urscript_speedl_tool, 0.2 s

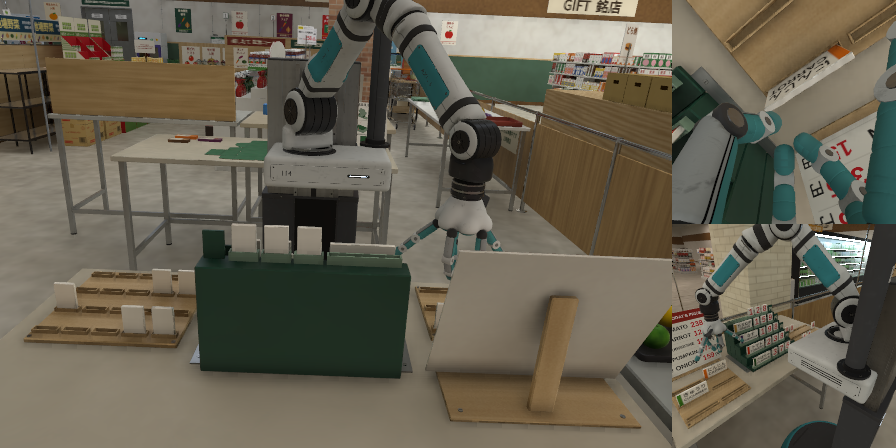R 248 395 866, -1 100 0, 0 0 -100, 17, tips 0 -17 147, 109 -35 133, 10 13 146, -10 14 147, -113 -37 129. Base. Camera 531, 1 34 94, 100 -4 0

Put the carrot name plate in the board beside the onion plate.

speedl(in_tool([0.103, -0.004, 0.185, 0.00, 0.00, 0.00]), a=5)
rq_move(227)
set_thumb([0.000, 0.000, 0.000])
set_index([0.000, 0.000, 0.000])
set_middle([0.000, 0.000, 0.000])
set_ring([0.000, 0.000, 0.000])
set_little([0.000, 0.000, 0.000])
set_base([0.000, 0.000, 0.00])
